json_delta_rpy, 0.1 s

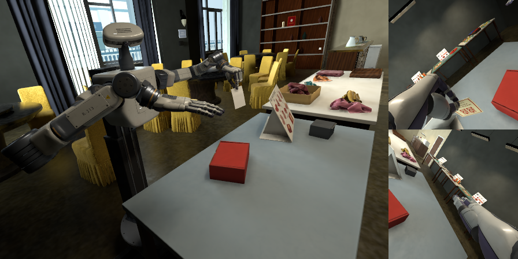R 528 -290 357, 31 14 -94, 85 39 34, 30, tips 56 104 74, 27 143 97, 4 153 102, -17 145 98, -40 123 85. L 528 289 358, 31 -14 -94, -85 40 -34, 0, tips 16 -40 124, 17 -49 125, 6 -45 63, -10 -43 56, -22 -41 51. Base. Camera 786 -788 597, -41 82 -40, 91 42 -8

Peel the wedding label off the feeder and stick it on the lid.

{"base": {"forward": 0.1, "left": 0.6, "turn_left": 0.0}}
